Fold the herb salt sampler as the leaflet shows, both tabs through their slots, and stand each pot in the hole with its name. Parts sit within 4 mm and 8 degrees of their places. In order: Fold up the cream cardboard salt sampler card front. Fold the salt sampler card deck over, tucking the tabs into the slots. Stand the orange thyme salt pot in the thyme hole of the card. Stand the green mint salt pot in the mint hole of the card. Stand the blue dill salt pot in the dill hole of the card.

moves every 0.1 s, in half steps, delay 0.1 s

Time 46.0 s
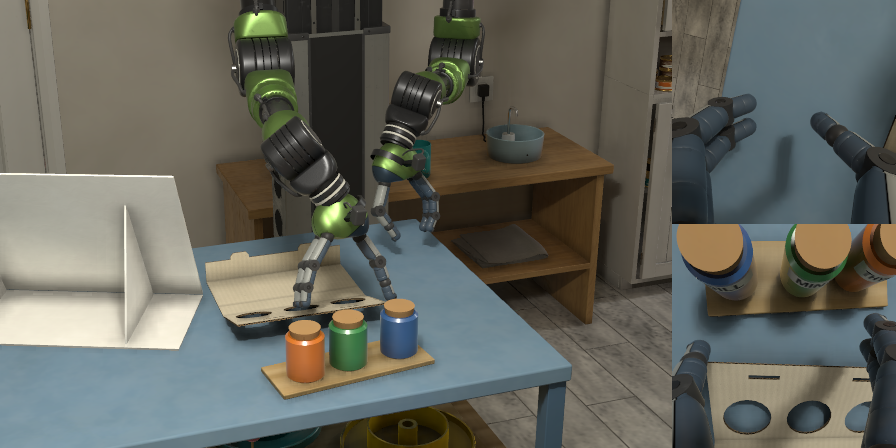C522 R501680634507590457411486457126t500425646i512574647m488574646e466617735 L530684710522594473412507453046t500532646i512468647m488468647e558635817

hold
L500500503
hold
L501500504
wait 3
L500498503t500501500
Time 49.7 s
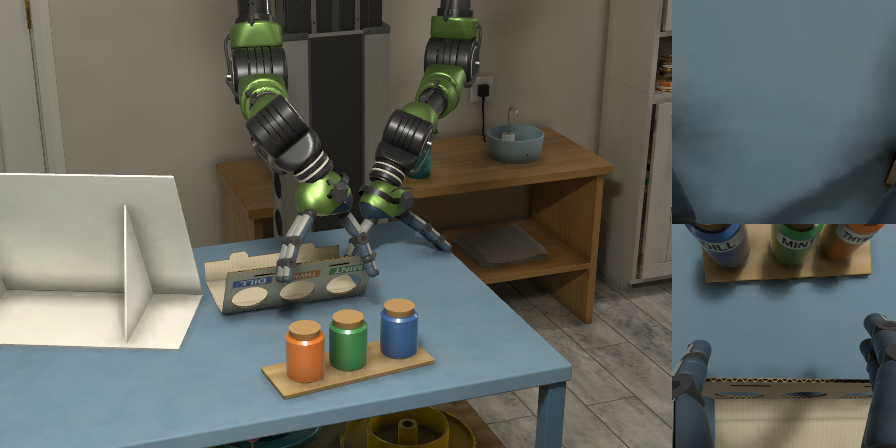C522 R494674645506591459410487458126t500426646i512574647m488574646e463624746 L523700705517594470411502454126t500604625i512397629m488397628e556634810

R475484580507498505500t500498499
R474492581507498505500
R474502581 Lt500494505m500501501
R474510578504500504500
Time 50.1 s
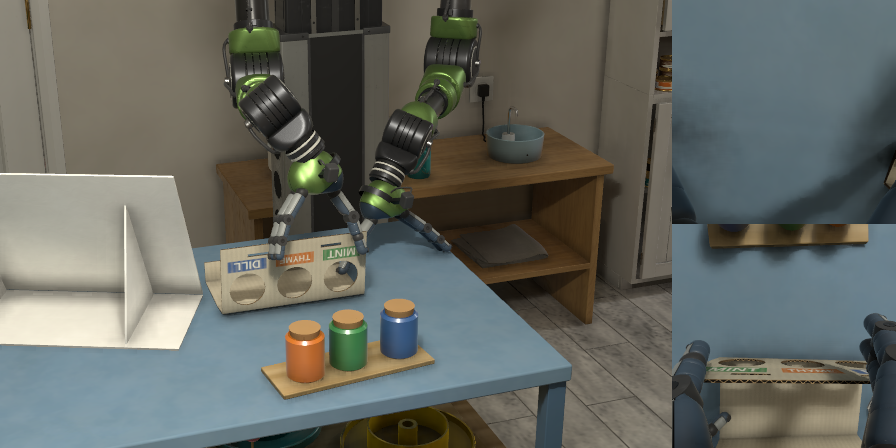C522 R490670657505592462410487457126t500425645i512574647m488574646e461629756 L523700705517594470411502454126t500604626i512397629m488397628e556634810

R478516568t500499500
R483518556
R488514538 Lt500493505m500502502
hold
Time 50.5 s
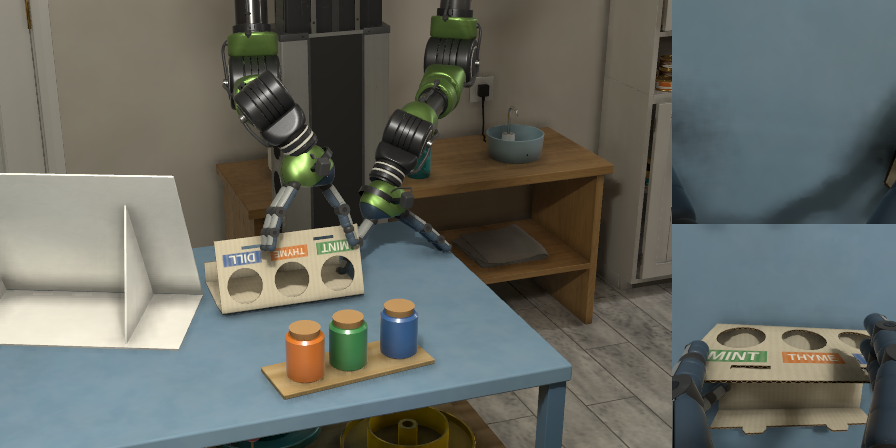C522 R487672669503593463410486458126t500424645i512574647m488574646e459632767 L523700705517594470411501454126t500604626i512397629m488396628e556634810

Lt500493505m500503502
hold
Rt500501500 Lm500504503
hold
hold
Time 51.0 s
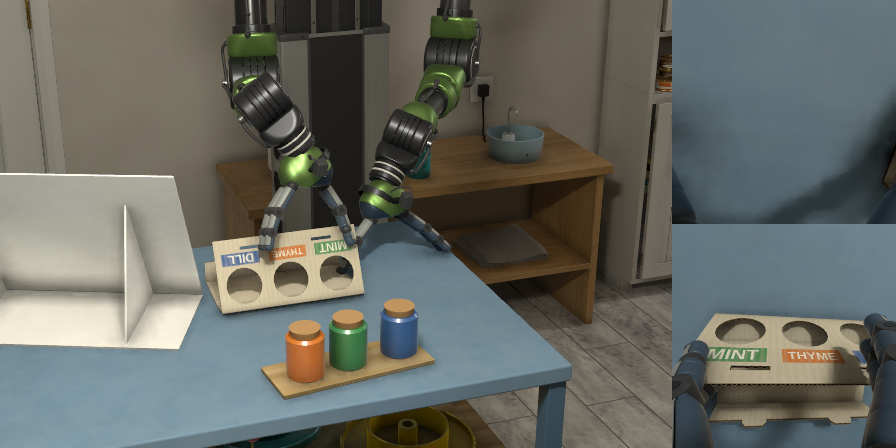C522 R486673671503593464410486458126t500424645i512574647m488574646e459633768 L523700704517594470411501454126t500603627i512397629m488397628e556634810

R497502500501500504500t500501501
R493504498504500510500
R489506497506500516500
R486508497510502520500t500502501 Lt500495504
R483514494510502520500
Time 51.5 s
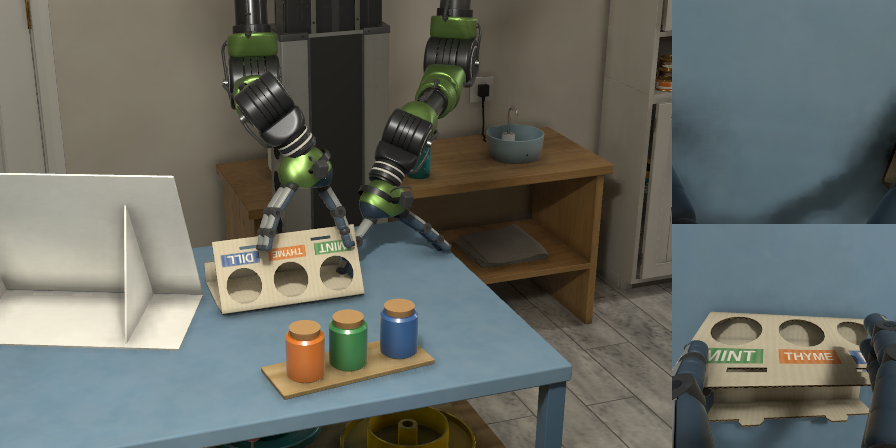C522 R485674670499594465411484458126t500423645i512574647m488574646e459632767 L523700704517594470411501454126t500603627i512397629m488398628e556634810

R483520491510502520500t500503501
R488524490506502519500
R493526490504502516500
R502526496502502514500
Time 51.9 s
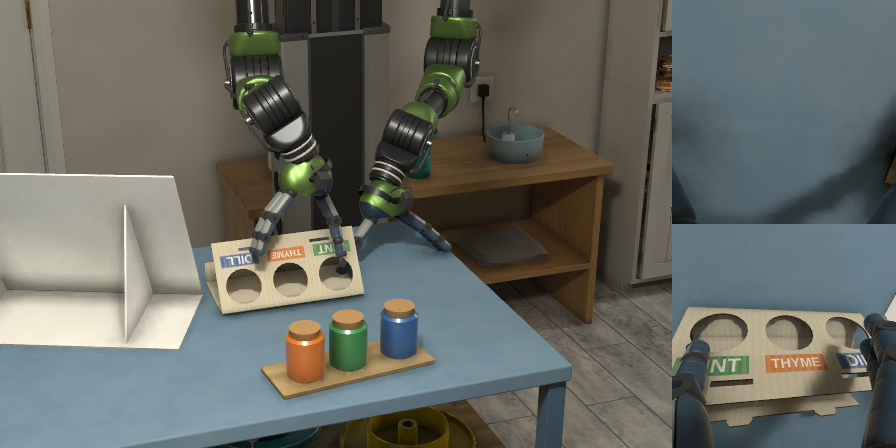C522 R482676669489595471412477458126t500425646i512574647m488574646e460631762 L523700705517594470411502454126t500604626i512397629m488398629e556634810

R506522503504500513500
R505522514505502512500 Lt500493505
R500524524507502507500
R496524531506504503500t500499499
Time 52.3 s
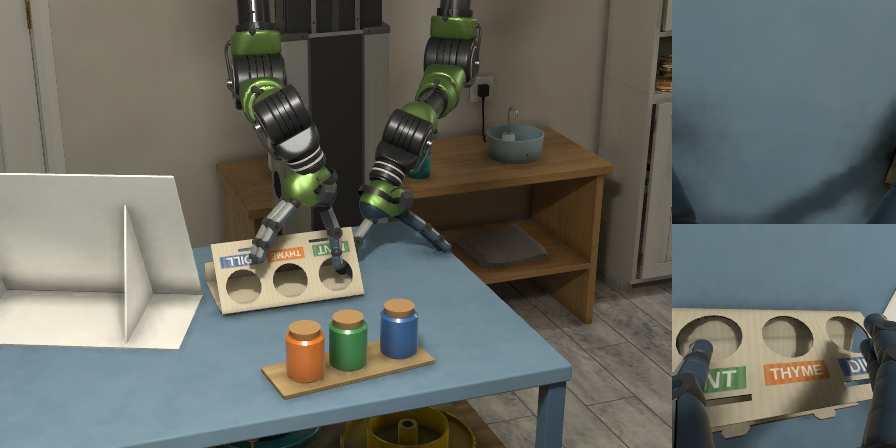C522 R482680669482595473413472459126t500427646i512574647m488574646e461631761 L523700705517594470411502454126t500604626i512397629m488398629e556634810

R491524535503506500500t500498499
R491516532500506497500t500497498
R490510531500508497500t500496498
R493502528499506496500t500495498
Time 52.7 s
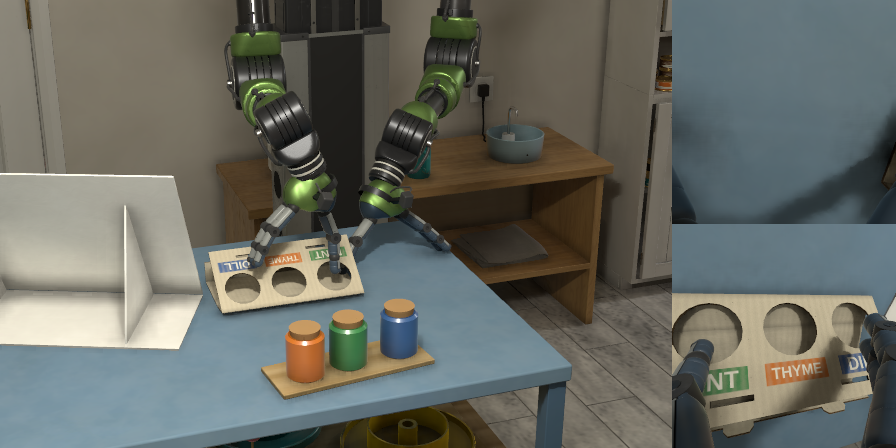C522 R481684673480595476412472462126t500428646i512574647m488574646e461632765 L523700704517594470411501454126t500603627i512397629m488398629e556634810

R493498525499506496500
R495498524499504496500t500495498 Lt500495504
R496498522497504494500t500495498
R495498521497502494500t500495498
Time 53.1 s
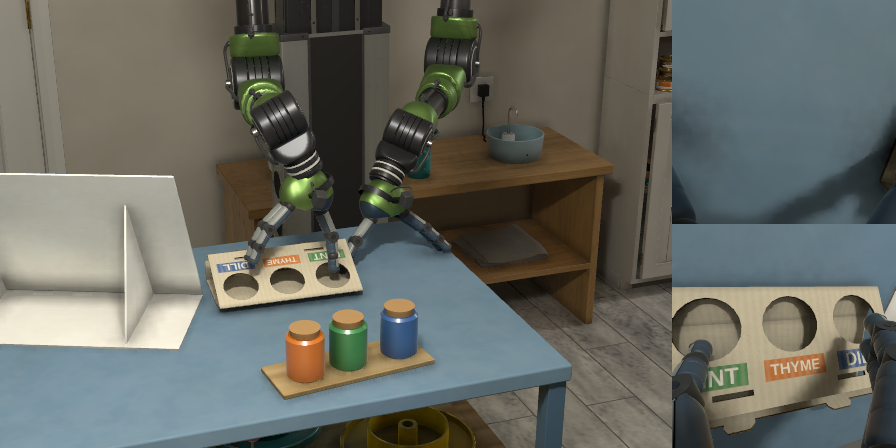C522 R480684677481595475409473467126t500427646i512574647m488574646e460633770 L523700705517594470411501455126t500602627i512397629m488398629e556634811

R496498520497500494500t500494498 Lt500495504
R498496518496500493500 Lm500501501
R498498518496500493500
R499498520496500493500
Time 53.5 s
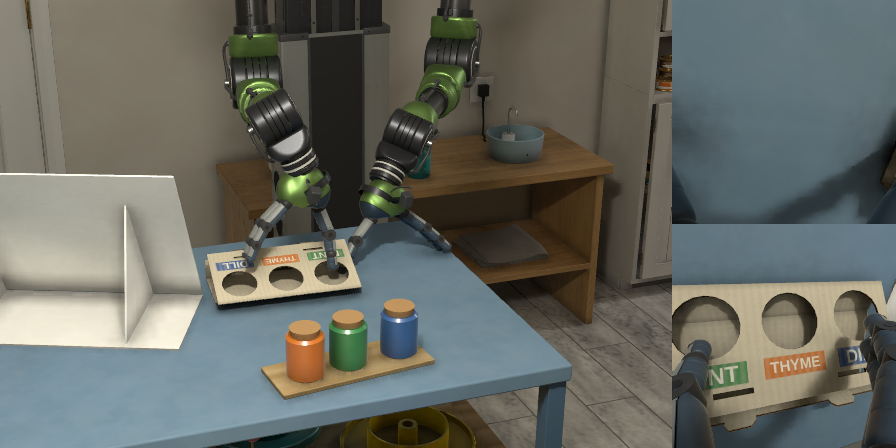C522 R479684678482595473408475471126t500426646i512574647m488574646e459634773 L523700705517594470411501455126t500603627i512397629m488398629e556634811

R499498520496498493500t500494497
R499498520495498494500
R498498518493498495500
R498498518492498494500
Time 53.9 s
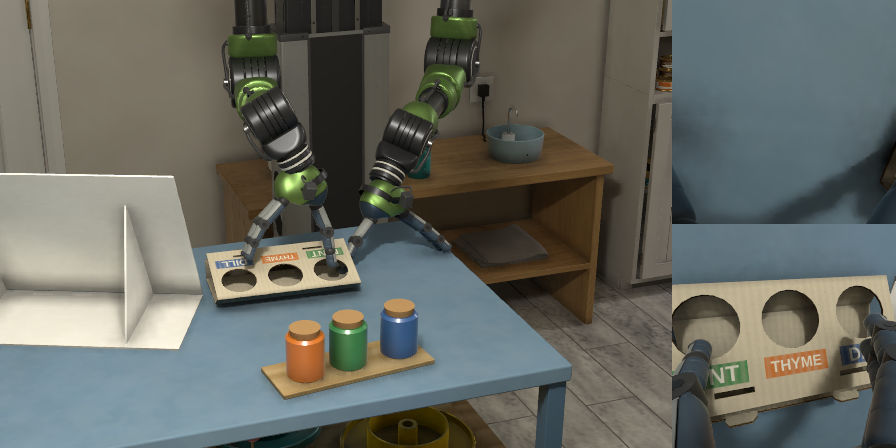C522 R478684680485594470406477474126t500426646i512574647m488574646e458634777 L523700705517594470411501455126t500603627i512397629m488398628e556634811

R498498518492498494500t500494496
R499498520492498494500 Lt500495504
R499498520490498495500t500494497
R499498520490498495500
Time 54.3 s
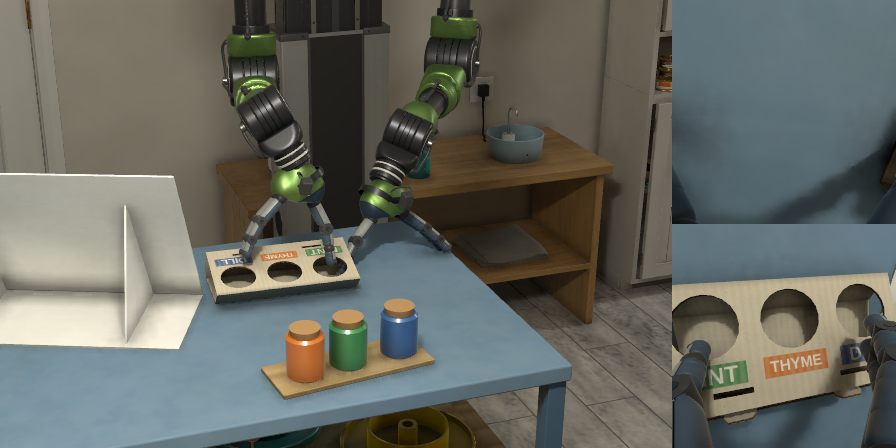C522 R477683682487593465405478476126t500426645i512574647m488574646e457635784 L523700705517594470411501455126t500603627i512397629m488398628e556634811

R499498517492498494500t500493497
hold
R502498509497498497500
hold
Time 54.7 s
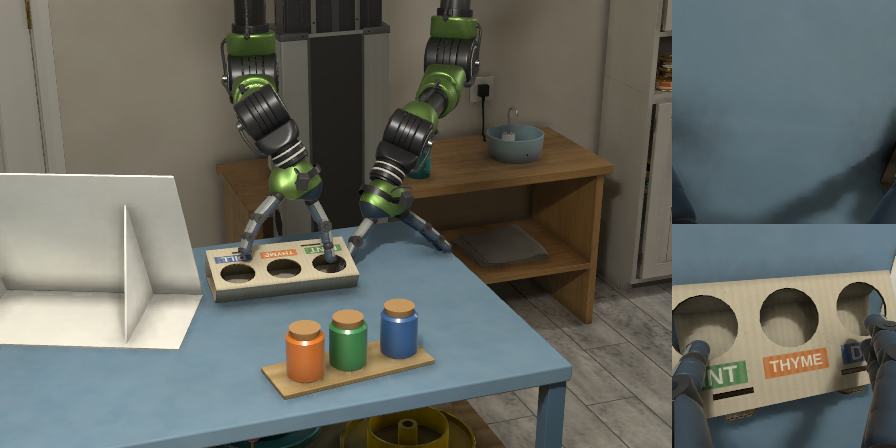C522 R477683684489591461405479478126t500425645i512574647m488574646e456635787 L523700705517594470411501455126t500603627i512397629m488398628e556634811

hold
Rt500494498
hold
Rt500495498
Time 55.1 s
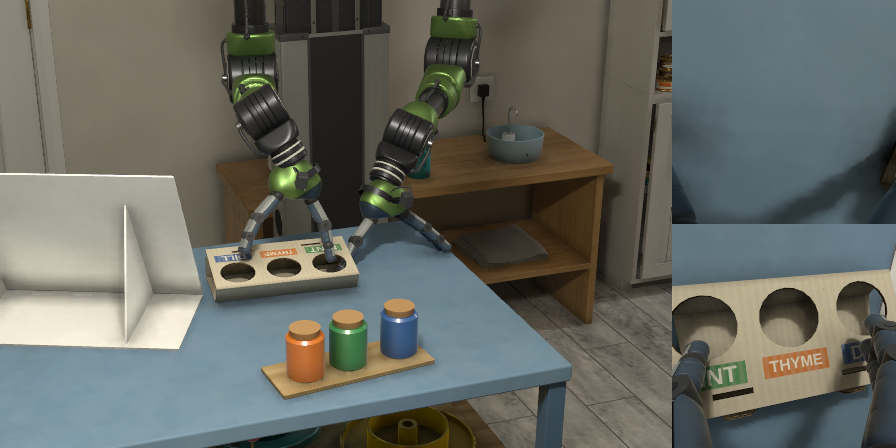C522 R477683684489591460405479479126t500424645i512574647m488574646e456635788 L523700705517594470411501455126t500603627i512397629m488398628e556634811

hold
R504500507
R504498510
R501496516
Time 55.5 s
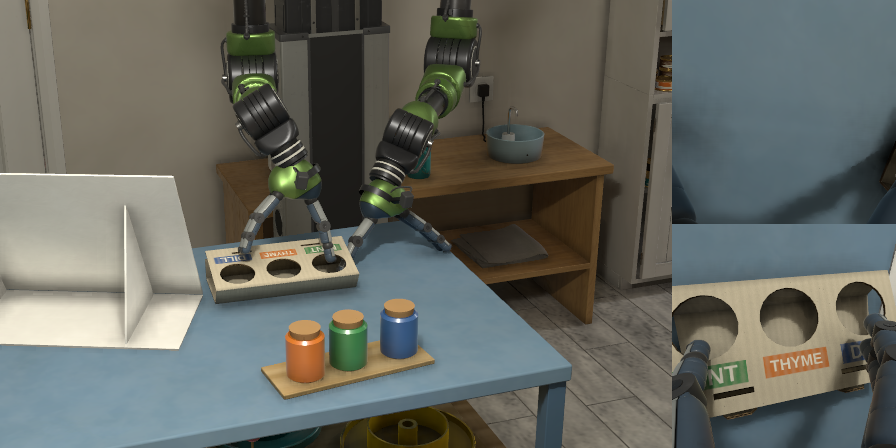C522 R477683684489591460405479478126t500425646i512574647m488574646e456635788 L523700705517594470411501455126t500603627i512397629m488398628e556634811

R499496520502496496500
R498498521t500494497
R498502521502496493500
R499504520503496492500
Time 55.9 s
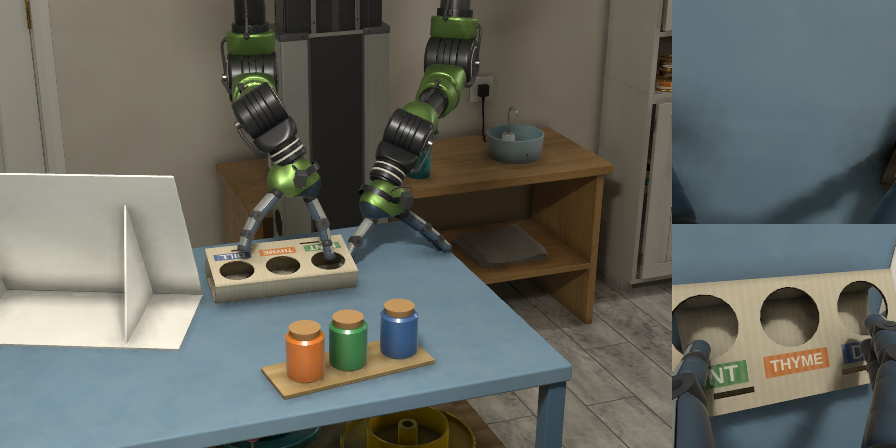C522 R476683686490591460404480478126t500425646i512574647m488574646e456635790 L523700705517594470411501455126t500603627i512397629m488398628e556634811

R498504518503496492500
R499504517503496492500
hold
hold
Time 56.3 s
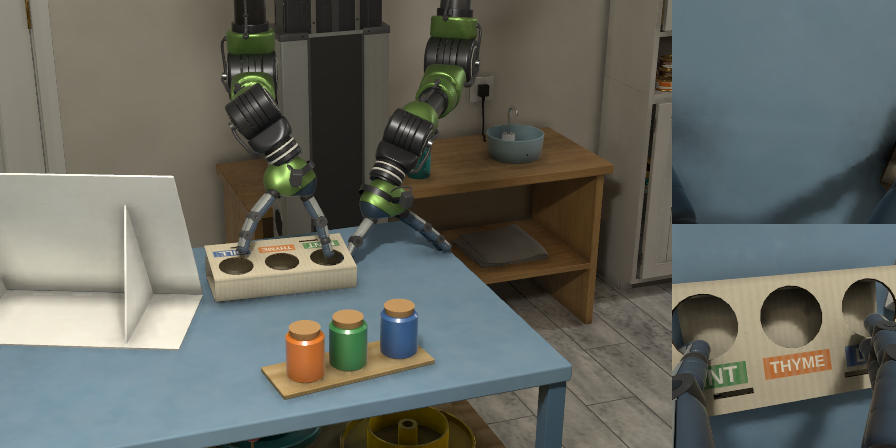C522 R476684688493592461404484478126t500425646i512574647m488574646e456635792 L523700705517594470411501455126t500603627i512397629m488398628e556634811

Rt500494496
hold
Lt500496504
Rt500494497
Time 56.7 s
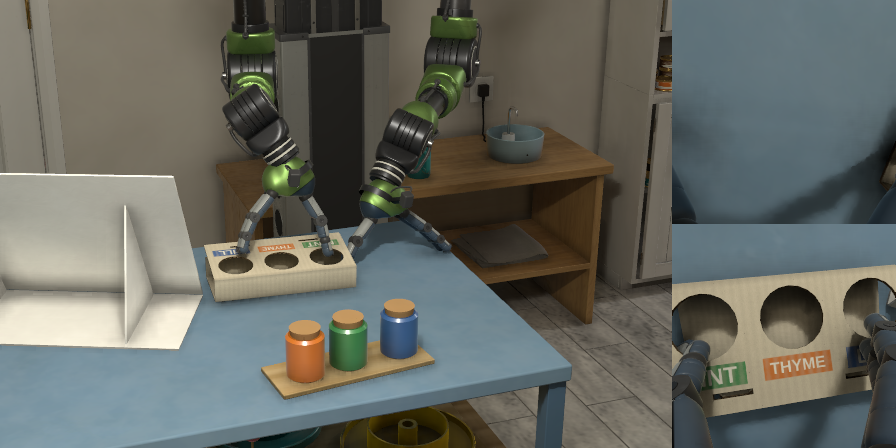C522 R476684689494592462404485478126t500425645i512574647m488574646e456635792 L523700705517594470411501455126t500603627i512397629m488398628e556634811

hold
Rt500494498 Lt500493506
R502500509
R501502510502498496500 Lt500492507
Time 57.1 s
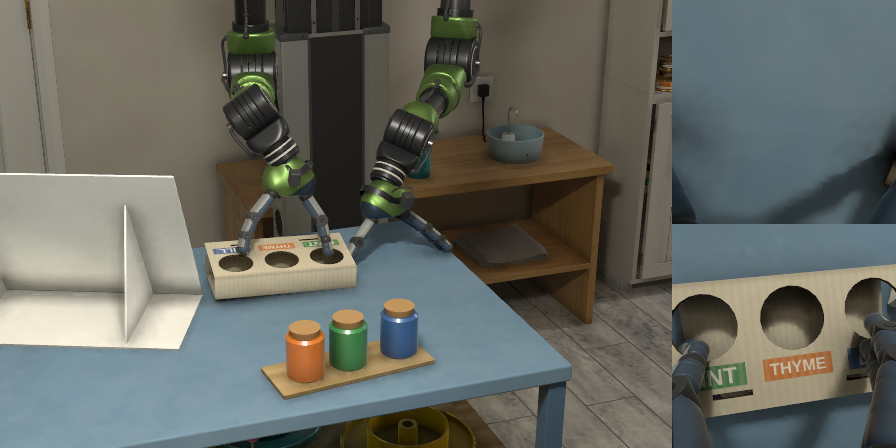C522 R476684689494592462404485478126t500424645i512574647m488574646e456635792 L524700705517594470411502454126t500605625i512397629m488397628e556634811

R499508511503498494500t500495498 Lt500492507
R501510510502498493500 Lt500492507
R502510509 Lt500491507
hold
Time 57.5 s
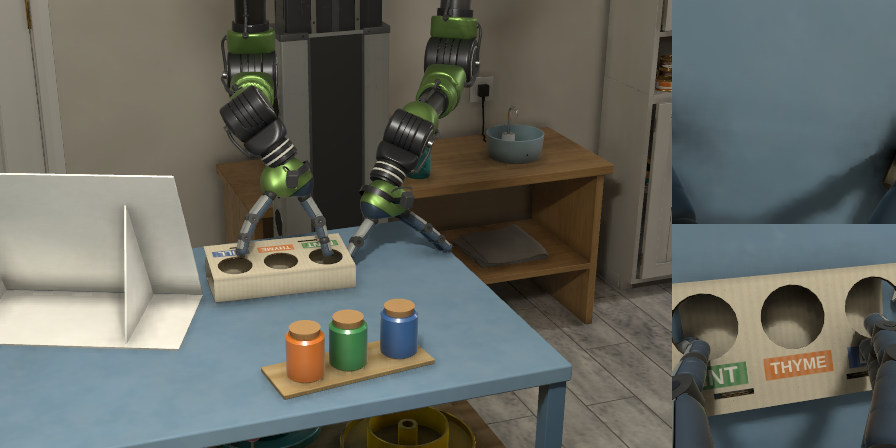C522 R475685690496592462403487478126t500425646i512574647m488574646e456635793 L523700705517594470411502454126t500605625i512397629m488397628e556634811

R503504506501496499500 Lt500491507m500503502
R504504504
hold
hold
R504502504
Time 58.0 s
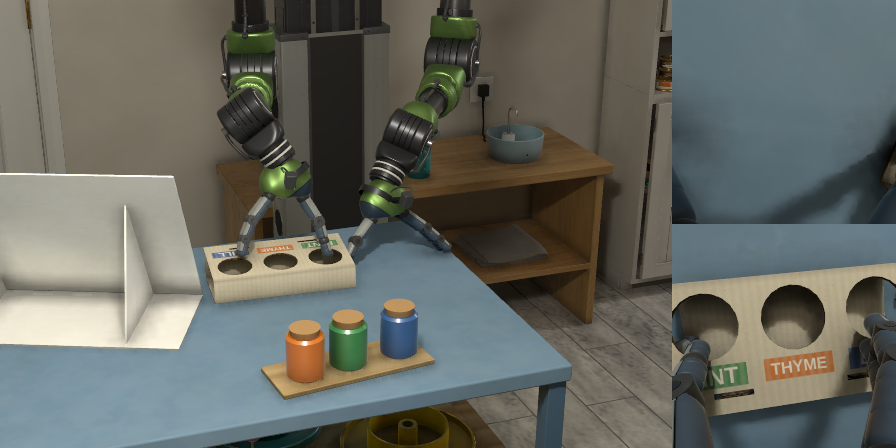C522 R475685690498593462403489478126t500425646i512574647m488574646e456635793 L523700705517594470411501454126t500603627i512397629m488398629e556634811

R504500504500498503500m500500501
R504498504500498506500
R504496504m500499501
R506496503500496506500m500499500
R506496503500496506500
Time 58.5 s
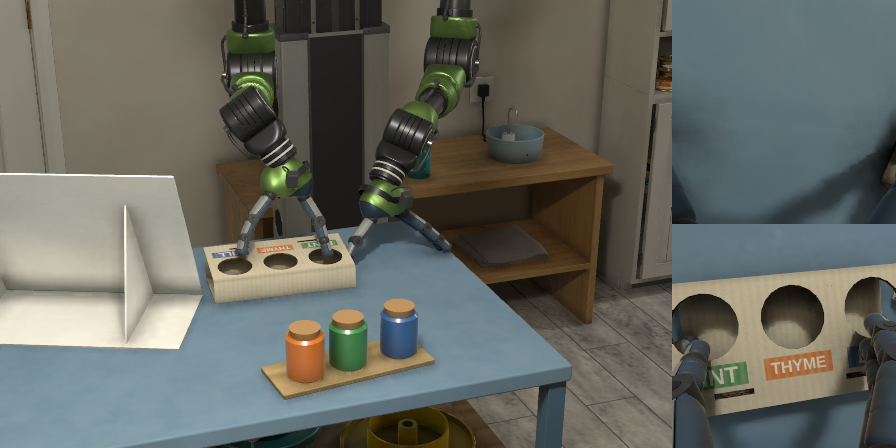C522 R475685690495592462403486478126t500425646i512574647m488574647e456635793 L523700705517594470411501455126t500603627i512397629m488398629e556634811

hold
R504498504 Lt500493506
hold
Lt500493506
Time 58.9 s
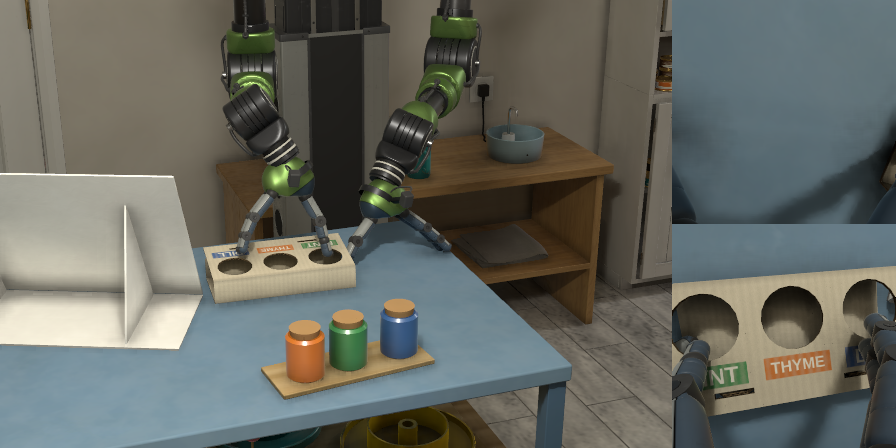C522 R475684690494592462404484478126t500425646i512574647m488574647e456635793 L523700705517594470411502454126t500604626i512397629m488398629e556634811

Lm500501501
hold
hold
Lt500491507
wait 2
R503502506500498497500
hold
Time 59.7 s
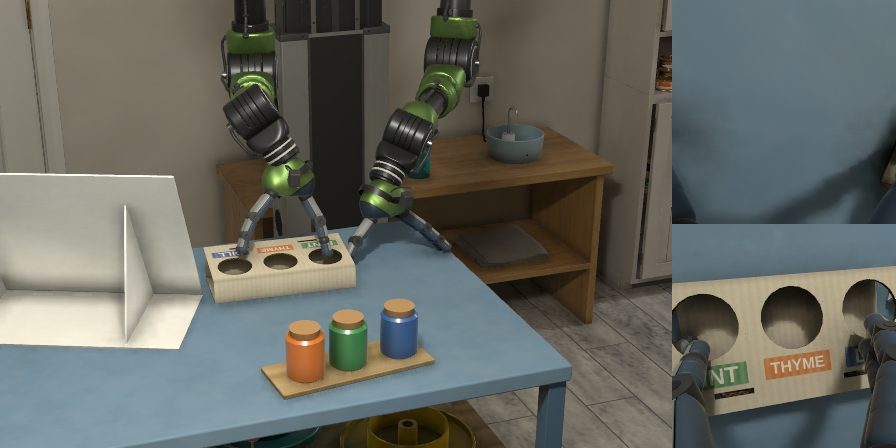C522 R475684690494592462404484478126t500425645i512574647m488574647e456635793 L523700705517594469411501455126t500603627i512397629m488397628e556634811

R504502507
R504504507502496496500
R503506506
R503508506503496494500
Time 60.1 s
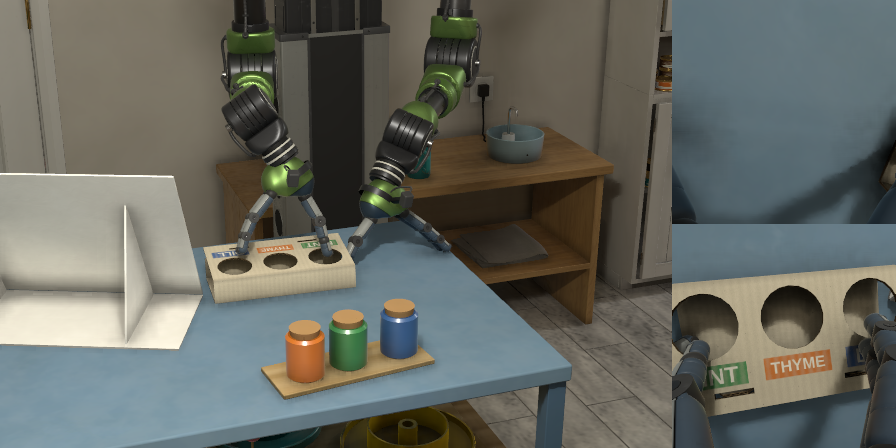C522 R475684690495592462404485478126t500425645i512574647m488574647e456635794 L523700705517594469411501455126t500603627i512397629m488397628e556634811

R503508506
Lm500503502
R504506504 Lt500493506
hold
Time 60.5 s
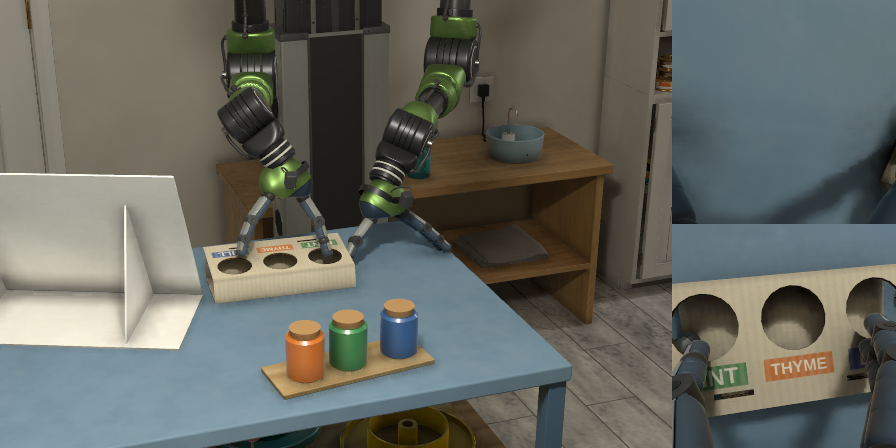C522 R475685691498593463403488478126t500425645i512574647m488574647e456635793 L523700705517594469411501455126t500603627i512397629m488398628e556634811

R504504504500498500500t500495497 Lt500493506
hold
hold
Lm500501501
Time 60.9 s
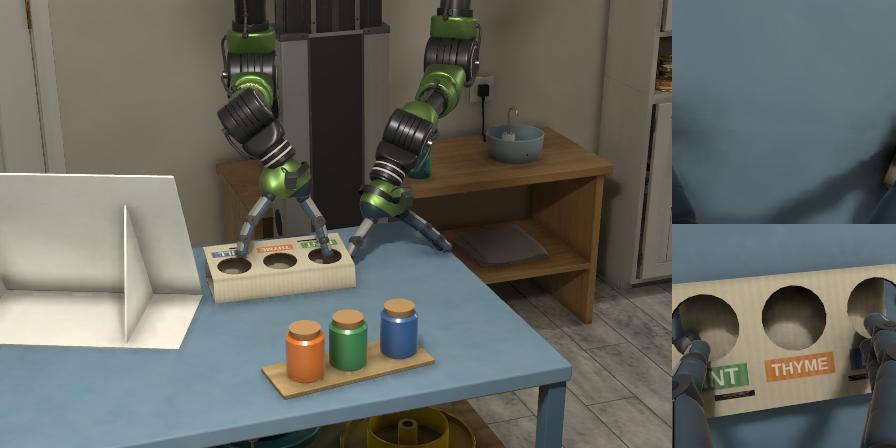C522 R475685691498593462403488478126t500425645i512574647m488575646e456635793 L523700705517594470411502454126t500604626i512397629m488399629e556634811

Lt500491507
R504500502
R504498502500496503500t500494498 Lt500491507
R506496500500496506500m500498501
R506492497498498507500
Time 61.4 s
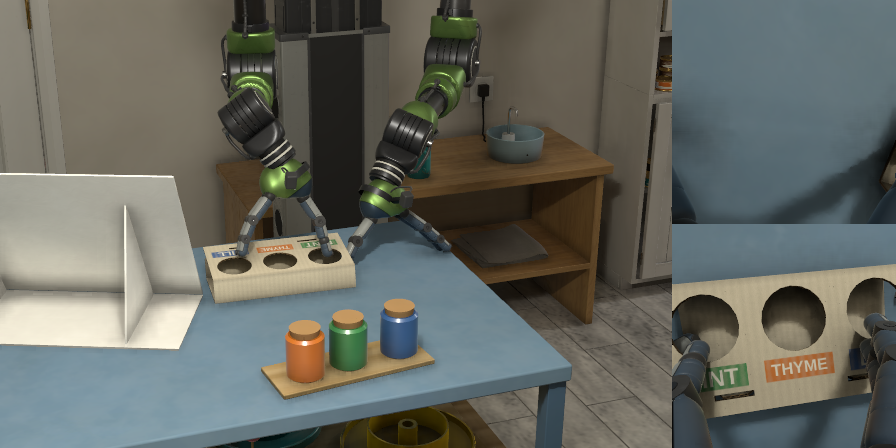C522 R475685690497593462403487477126t500424645i512574647m488574647e456635793 L523700705517594469411501454126t500603627i512397629m488397628e556634811

R507490496498498507500m500499500
R507490496t500496498m500501500
R506492497
R504496499
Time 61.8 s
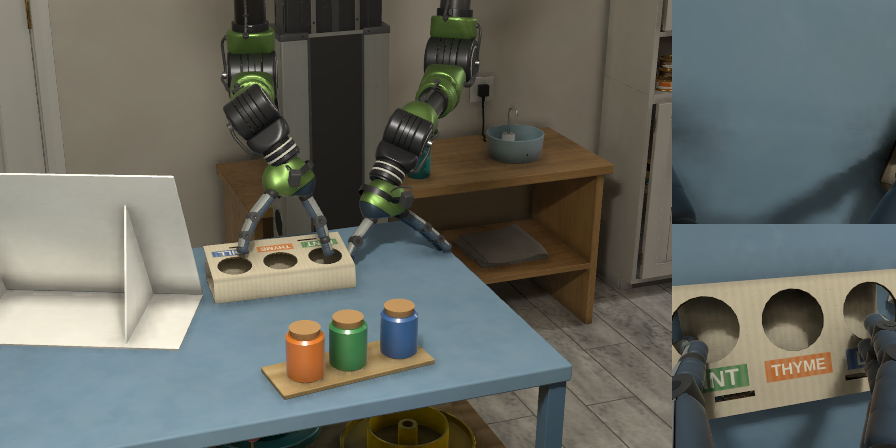C522 R476684690494592462404484477126t500423645i512574647m488574647e456635793 L523700705517594469411501454126t500603627i512397629m488397628e556634811

Rt500497499
Lt500493506
Rt500498499
hold
hold
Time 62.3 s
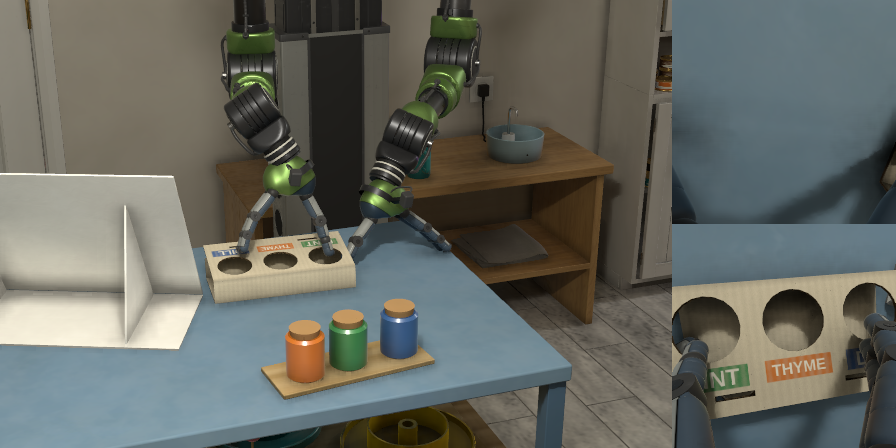C522 R476684689494592462404484477126t500424645i512574647m488574647e456635792 L523700705517594470411502454126t500604626i512397629m488397628e556634811

R501500504t500498499
R500500508 Lt500491507
R499502511
R499502511501498499500 Lt500491507
Rt500498498
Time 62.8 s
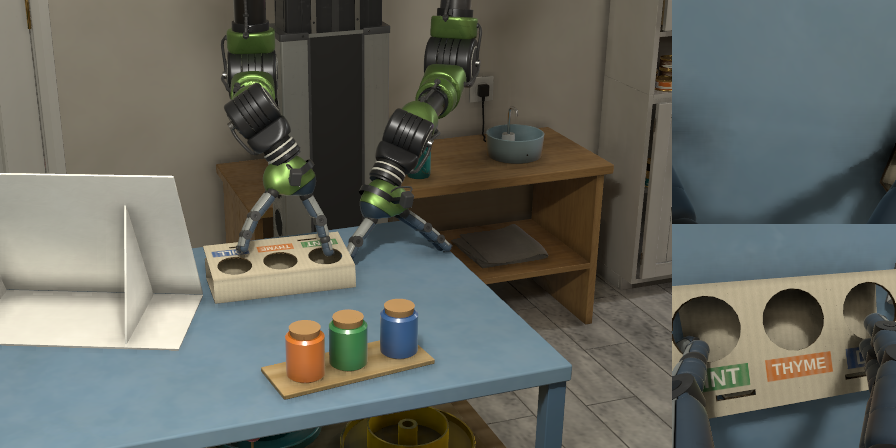C522 R476684690493592462404484478126t500424645i512574647m488574647e456635793 L523700705517594470411501454126t500603627i512397629m488397628e556634811

R501500507
hold
Lm500503502
R501498504t500497499
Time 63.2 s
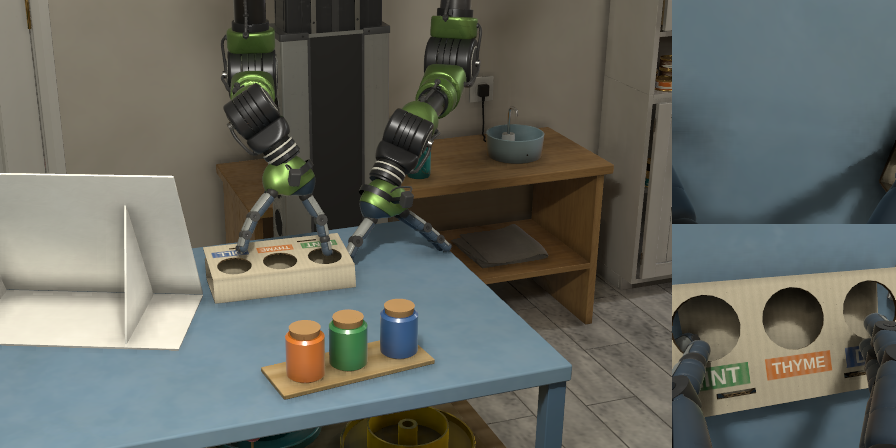C522 R475684691494592462404484478126t500425645i512574647m488574647e456635794 L523700705517594469411501455126t500603627i512397629m488397628e556634811

hold
hold
R503500503500496497500
R503502503
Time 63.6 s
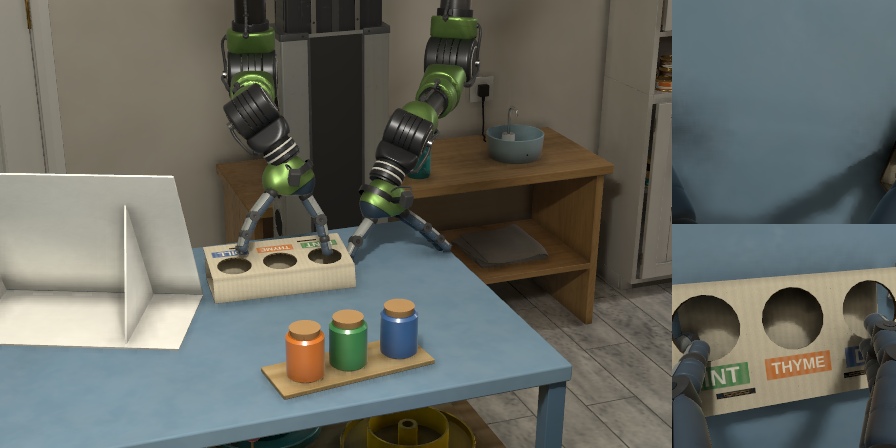C522 R475684691494592462404484478126t500425645i512574647m488574647e456635794 L523700705517594470411501455126t500603627i512397629m488398629e556634811

R501504504502496496500t500497499
R501504504502498496500
R501506501502498496500
R501506501502498496500t500497499 Lt500493506
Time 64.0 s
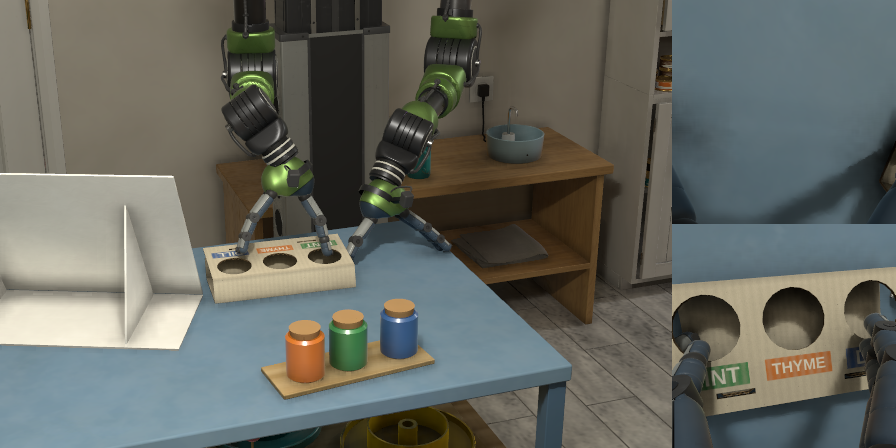C522 R475685691495592462404486478126t500425645i512574647m488574647e456635794 L523700705517594470411501454126t500603627i512397629m488398629e556634811

R501506501
R501506501502498496500 Lm500501501
Lm500501501
Lt500491507
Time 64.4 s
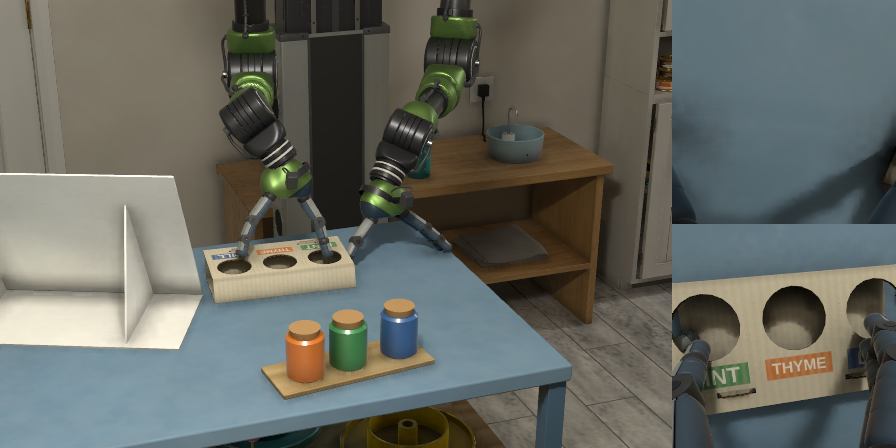C522 R475686691497593463403488478126t500425646i512574647m488574647e456635794 L523700705517594470411502454126t500604626i512397629m488398629e556634811

hold
Lt500491507
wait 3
R503500500500498497500
R504502496502498496500
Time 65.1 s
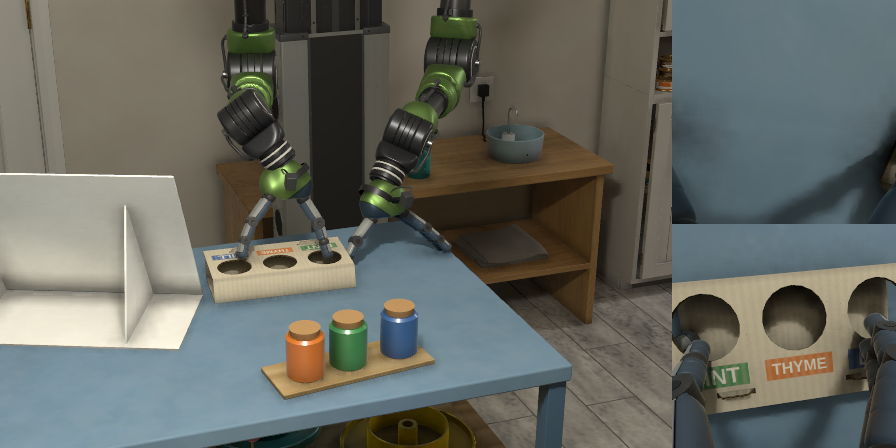C522 R475686691498593463403489478126t500425646i512574647m488574647e456635794 L523700705517594469411501455126t500603627i512397629m488397628e556634811

R505500490
R506500486502498496500
R506500486 Lt500493506
R506500489500498497500m500499500 Lm500503502
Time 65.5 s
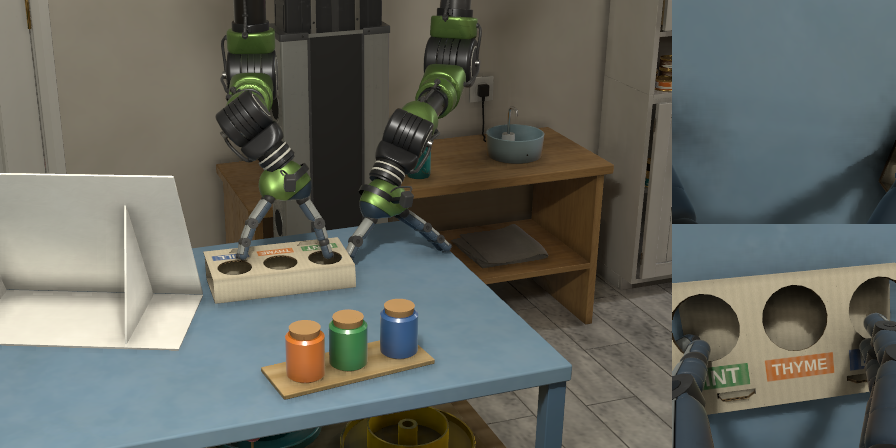C522 R475686690499593464403490477126t500425646i512574647m488575647e456635792 L523700705517594469411501454126t500603627i512397629m488397628e556634811

hold
Rm500498500
Rt500496498
hold
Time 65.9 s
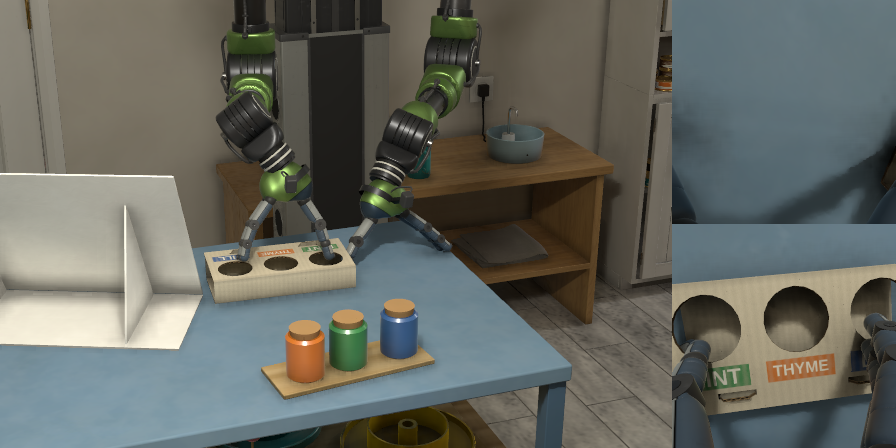C522 R476686689500593463403491477126t500425646i512574647m488575646e456635791 L523700705518594470411502454126t500604626i512397629m488398629e556634811

Rm500497501 Lt500491508m500501501
hold
R501502499500498497500 Lt500490508
R501504499500500494500m500496501
R501506499502500493500m500496502 Lt500489508
R500508500503500492500
R500508500502500490500
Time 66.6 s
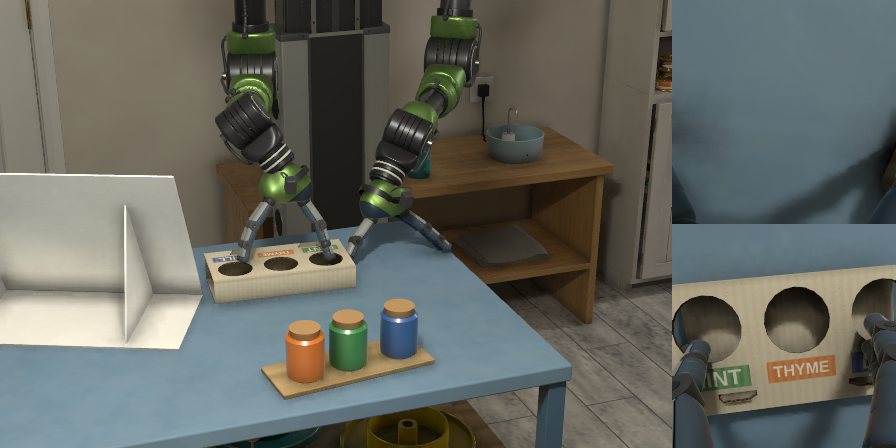C522 R476686688501593463403492477126t500425645i512574647m488576645e456635791 L523700705517594469411501454126t500602627i512397629m488397628e556634811

R500510500502498490500m500495502
R500512500503498492500m500494503
Lt500492506
Rm500493503
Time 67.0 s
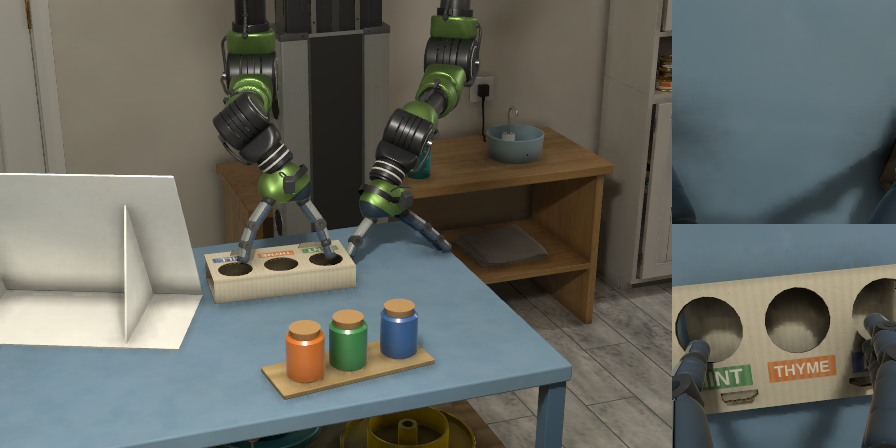C522 R476686688502593463403493477126t500425645i512574647m488576646e456635791 L523700705517594469411501454126t500602627i512397629m488397628e556634811

Rm500492503
Lt500493506
hold
Rm500491503 L508522506
L507508502508502490500
Rm500490504 L506496500508504490500
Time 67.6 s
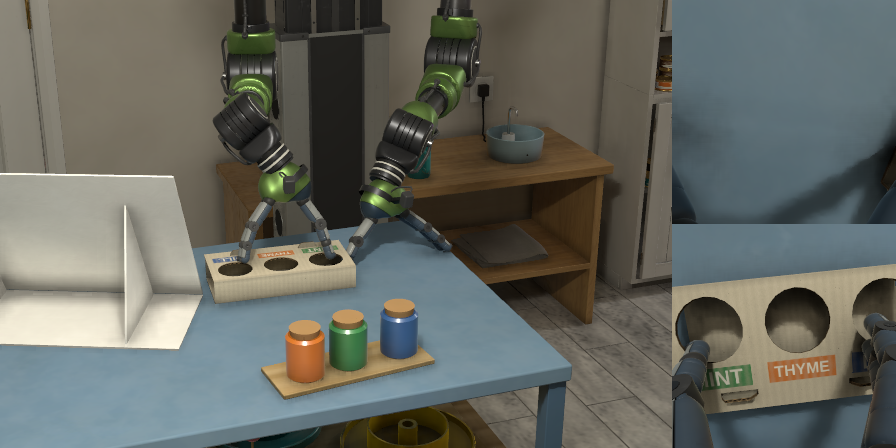C522 R476686688502593464403493477126t500425645i512574647m488576646e456635790 L523700705517594470411502454126t500604626i512397629m488398628e556634810

L506482497506506489500m500502502
Rm500489504 L507472496505508490500m500501501
Rt500497499 L516474499m500499499
R500508500 L525478504t500496503
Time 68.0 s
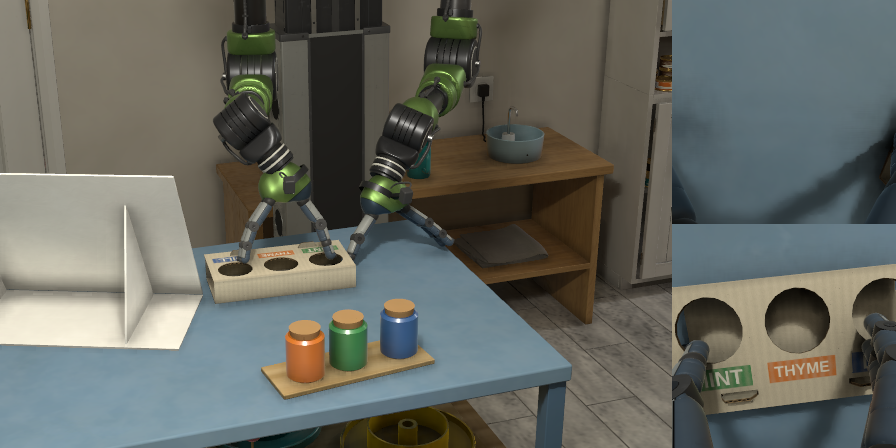C522 R476686688502593464403493477126t500424645i512574647m488576646e456635790 L525696705519594471409506458126t500597632i512397629m488399630e556634810

R499496499m500488504 L538480512t500503497
R497478497t500498499 L549476521t500507494m500499499
R490446495m500488504 L557462532
R483418496t500502501 L559442541
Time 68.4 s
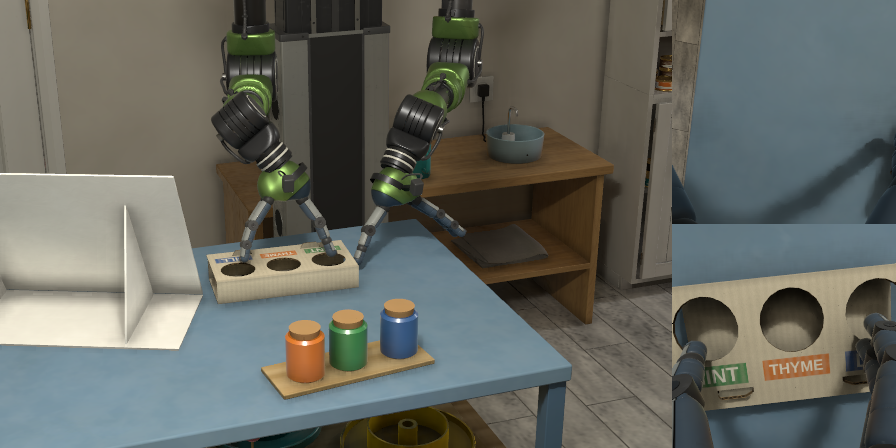C522 R476685688504593465403495477126t500422644i512574647m488568648e456635790 L530693706520594471409507458126t500600629i512397629m488398629e557634812

R482410501m500504499 L550424549
R484422504m500508497 L537416550t500501499
R489450502t500501500m500508497 L524424541
R494474500t500501500m500505498 L514442530
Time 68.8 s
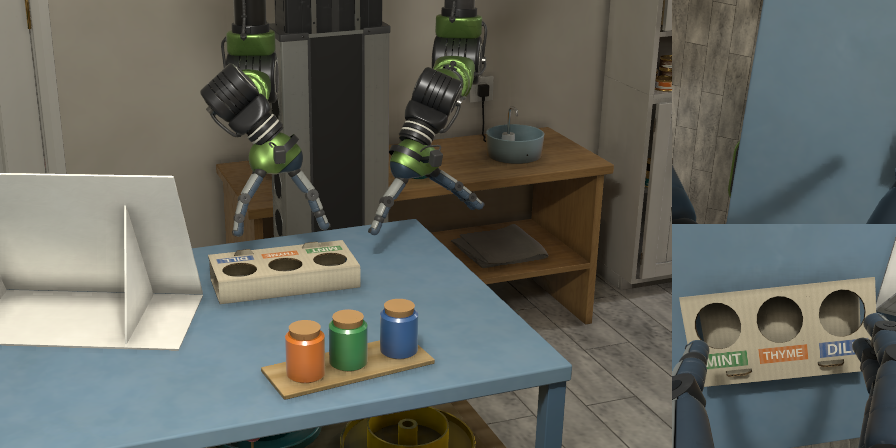C522 R473671688505593465403497476126t500424645i512574647m488571647e456635788 L538680714520594471409507459126t500602627i512397629m488398629e560635822

L508466517
hold
hold
hold
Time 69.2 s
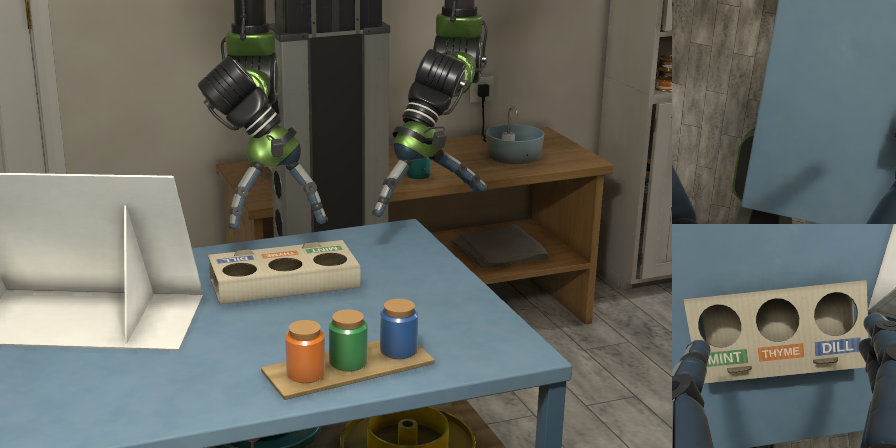C522 R473670687505593465403497476126t500425645i512574647m488573647e456635787 L539676716520594471409507458126t500602627i512397629m488398629e561635823

hold
R501498504 L500498503
R500498503e500508497 Le500508497
Re499516496 Le499516496
Re500526492 Le499528493
Re499536490 Le498536491
